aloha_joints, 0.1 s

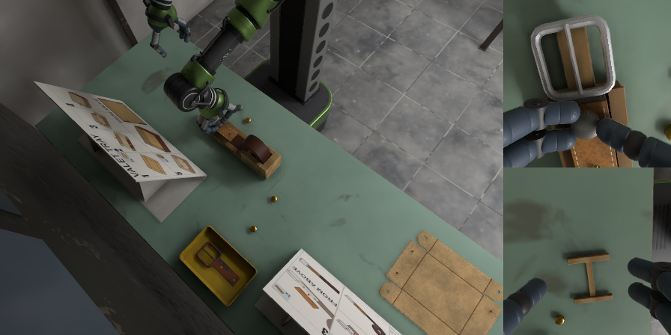R joints -27 -11 103 -19 -58 -149, 427 -80 128, -2 0 -100, -100 -2 2, 69, tips 0 -43 145, 12 42 146, -12 42 146. L joints -5 23 45 -5 -106 -8, 503 193 33, 3 -2 -100, -97 22 -3, 13, tips 0 15 129, 12 -14 131, -12 -15 130. Torso joints 811. Base. Camera 757 660 903, -23 -31 -92, -70 71 -6
[-0.083, 0.404, 0.782, -0.084, -1.846, -0.141, 0.10, 0.000, 0.015, 0.129, 0.012, -0.014, 0.131, -0.012, -0.015, 0.130, -0.465, -0.185, 1.796, -0.329, -1.007, -2.605, 0.54, 0.000, -0.043, 0.145, 0.012, 0.042, 0.146, -0.012, 0.042, 0.146, 0.811, 0.000, 0.000, 0.000]

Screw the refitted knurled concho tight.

[-0.172, 0.336, 0.885, -0.443, -1.741, -0.691, 0.00, 0.000, 0.011, 0.127, 0.012, -0.010, 0.129, -0.012, -0.011, 0.129, -0.464, -0.185, 1.797, -0.328, -1.007, -2.606, 0.55, 0.000, -0.044, 0.145, 0.012, 0.043, 0.146, -0.012, 0.042, 0.146, 0.811, 0.000, 0.000, 0.000]
